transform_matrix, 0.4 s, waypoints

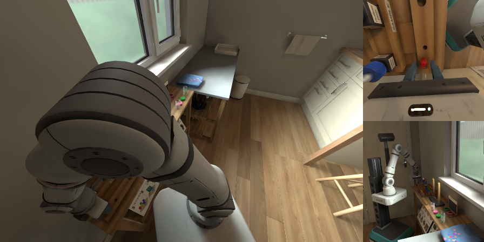R 162 404 50, 0 1 -100, -62 -79 -1, 36. Base. Camera 0 127 643, 65 -20 -73, -29 -96 0
matrix: 0.785 -0.619 0.004 0.162 -0.619 -0.785 0.006 0.404 -0.001 -0.007 -1.000 0.050; gripper: 0.036
base: 0.000 0.000 0.000

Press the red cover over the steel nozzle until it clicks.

matrix: 0.785 -0.619 0.004 0.162 -0.619 -0.785 0.007 0.404 -0.001 -0.008 -1.000 0.031
